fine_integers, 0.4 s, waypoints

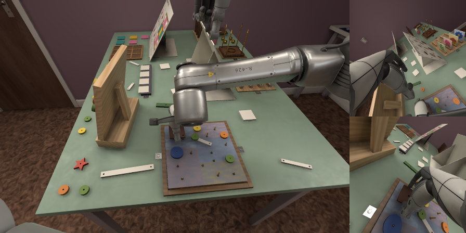R 503 100 47, -3 4 -100, 95 31 -2, 31, tips 14 18 124, 16 81 124, 7 49 68, -11 47 60. L 592 26 353, 0 0 -100, -95 -30 0, 24, tips 15 -23 122, 17 -79 123, 6 -47 80, -11 -43 71. Base. Head 12 46. Camera 134 18 514, 68 15 -72, 21 -98 0
50306,10001,4687,-18139,-25039,-258,3051,1425,1829,12368,1649,8088,12367,702,4913,6779,-1080,4689,6018,59160,2619,35311,25324,-18560,6,2387,1517,-2309,12222,1691,-7890,12346,648,-4741,7971,-1075,-4326,7113,0,0,0,2166,8005

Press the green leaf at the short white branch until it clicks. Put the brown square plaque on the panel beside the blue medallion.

50377,10028,3594,-18146,-25037,-260,1553,1627,3984,11802,2008,6046,11627,705,4915,6770,-1078,4643,6041,59177,2580,35299,25332,-18569,-11,2384,1484,-2306,12221,1688,-7895,12342,627,-4719,7963,-1076,-4310,7123,0,1,0,2166,8005
